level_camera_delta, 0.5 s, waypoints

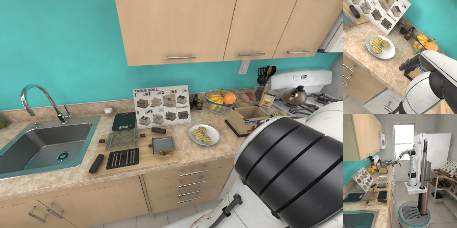R 451 457 394, 0 100 0, -29 0 96, 136, tips 21 -16 175, 34 148 177, 9 149 178, -14 57 94, -31 56 85. Base. Camera 656, 0 58 81, 100 0 0

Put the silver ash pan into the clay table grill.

R500622500t500500500i500501500m500500500r499500501l500501500 B500500500
